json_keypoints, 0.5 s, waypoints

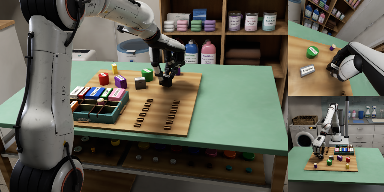R 715 -120 68, 0 -1 -100, 86 -51 1, 22, tips 21 43 177, 34 85 178, 9 87 178, -14 57 94, -30 55 85. Base. Camera -332 -343 559, 84 26 -47, 25 -97 -8
{"arm": {"points": [714.9, -118.7, 188.0, 697.0, -109.3, 67.9, 733.2, -130.7, 68.1], "thumb": [21.1, 42.6, 176.7], "index": [33.5, 85.4, 178.3], "middle": [8.5, 86.7, 177.9], "ring": [-14.0, 57.0, 93.6], "little": [-30.0, 55.3, 84.7]}, "base": [0.0, 0.0, 0.000]}

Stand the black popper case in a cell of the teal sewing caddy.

{"arm": {"points": [634.0, -51.4, 243.2, 625.0, -42.5, 123.2, 640.8, -62.0, 123.2], "thumb": [22.5, 58.9, 172.2], "index": [32.5, 76.7, 175.9], "middle": [8.1, 78.6, 174.7], "ring": [-13.8, 56.9, 85.3], "little": [-29.1, 56.4, 77.7]}, "base": [-0.1, -0.1, 0.000]}
